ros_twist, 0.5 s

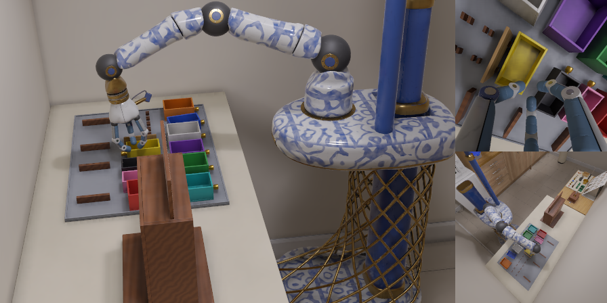R 637 -23 870, -17 1 -98, -5 100 2, 24, tips 0 -20 146, 17 10 146, -17 10 146. Base. Camera 543 1784 1871, -9 -86 -50, -99 12 -3

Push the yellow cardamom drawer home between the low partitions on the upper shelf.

twist: {linear: {x: 0.005, y: -0.009, z: -0.009}, angular: {x: 0.00, y: 0.03, z: -0.01}}
gripper: {position: 0.024}
thumb: {thumb_x: 0.000, thumb_y: 0.000, thumb_z: 0.000}
index: {index_x: 0.000, index_y: 0.000, index_z: 0.000}
middle: {middle_x: 0.000, middle_y: 0.000, middle_z: 0.000}
cmd_vel: {linear: {x: 0.000, y: 0.000}, angular: {z: 0.000}}
